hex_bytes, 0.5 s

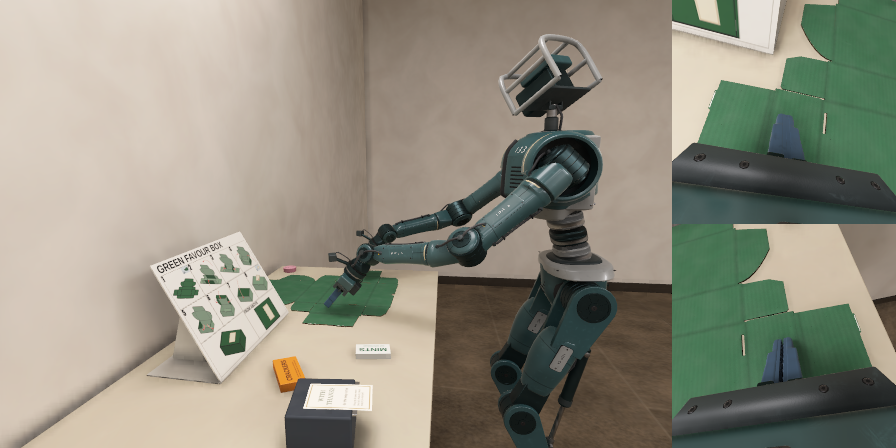R 57 458 1616, -64 75 16, 24 -1 97, 2. L -39 455 1255, -62 77 15, 25 1 97, 0. Base. Camera 1266, -1 16 99, 100 4 0

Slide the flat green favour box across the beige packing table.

77E7FA89180780C806FFF78480189780180A7FFFFF800800800
